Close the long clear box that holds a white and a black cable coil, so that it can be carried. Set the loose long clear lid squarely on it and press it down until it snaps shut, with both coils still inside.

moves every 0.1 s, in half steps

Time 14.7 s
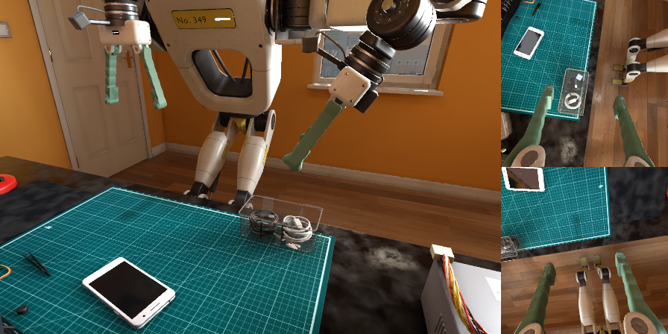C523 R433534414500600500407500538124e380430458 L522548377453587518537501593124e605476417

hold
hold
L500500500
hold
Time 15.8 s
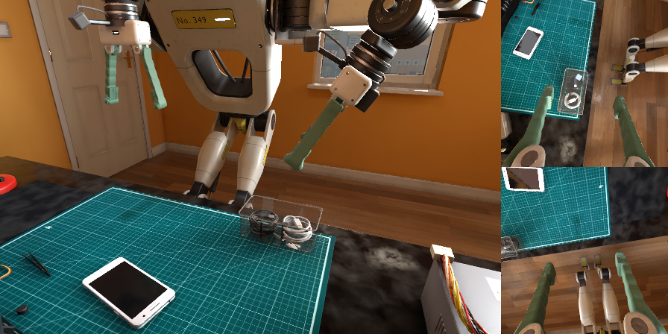C523 R433534414500600500407500538124e380430458 L522548377454587519537500593124e605475418

done
